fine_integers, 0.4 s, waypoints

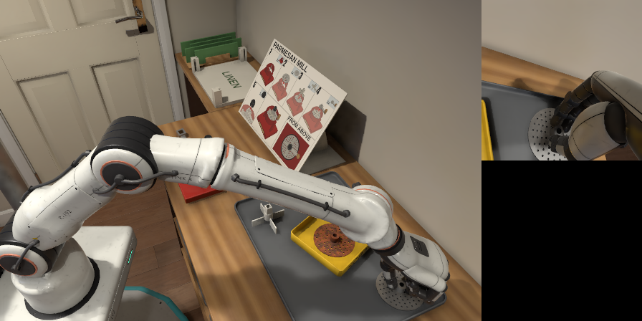R 852 -10 30, -1 1 -100, 100 -6 -1, 13, tips 22 49 177, 34 82 178, 9 83 178, -14 57 94, -30 56 84. Camera 528 -448 786, -4 75 -66, 100 2 -4
85162,-992,2958,-22827,-21434,3,1252,2157,4858,17685,3389,8169,17836,926,8311,17803,-1388,5724,9357,-3023,5563,8404

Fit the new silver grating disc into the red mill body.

85147,-977,5129,-22826,-21437,0,0,2262,6214,17301,3311,7612,17625,866,7914,17599,-1380,5714,8653,-2904,5684,7780
